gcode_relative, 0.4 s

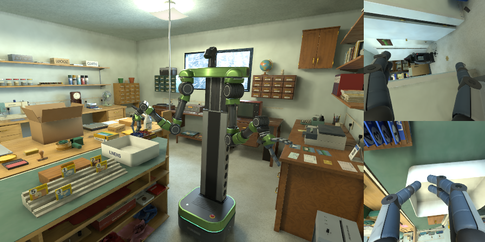R 433 -508 139, 27 8 -96, -6 100 7, 12, tips 0 -15 146, 12 14 147, -12 14 147. L 369 637 196, 55 78 -31, -18 -25 -95, 126, tips 0 75 145, 12 -74 147, -12 -74 147. Base. Camera 1480 767 587, -79 -58 -22, -59 80 1

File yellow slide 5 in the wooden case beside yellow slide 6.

T1 G91 G1 X80.5 Y47.1 Z5.8 A0.3 B0.0 C-0.6 S12.2
